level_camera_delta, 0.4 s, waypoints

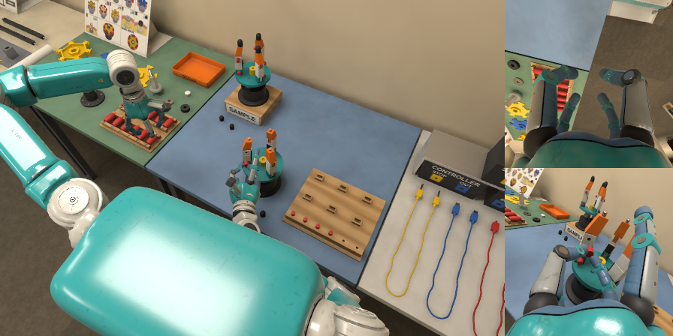R -36 758 528, 2 3 100, 91 41 -3, 7, tips 0 -11 123, 79 0 121, 0 10 123, -75 0 122. L -324 707 640, 0 100 0, 48 0 -88, 44, tips 0 29 123, 29 0 123, 0 -29 123, -29 0 123. Base. Camera 932, -2 82 57, 100 2 0

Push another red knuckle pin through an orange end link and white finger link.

R501501506504502501493t500509495i500500500m500486492r499500499 L500500500500500500501t500500500i500500500m500500500r500500500 B500500500
